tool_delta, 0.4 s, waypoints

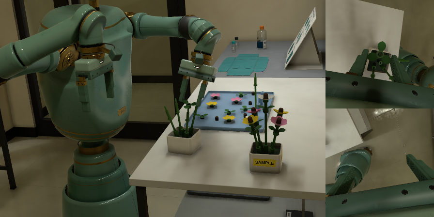R -203 374 1184, 0 100 0, -42 0 -91, 110. L 51 464 1397, -32 92 -23, -89 -21 41, 48. Base. Camera 1457, -3 33 94, 100 8 0

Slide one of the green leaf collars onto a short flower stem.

R500500500 L490501516500500500490 B500500500
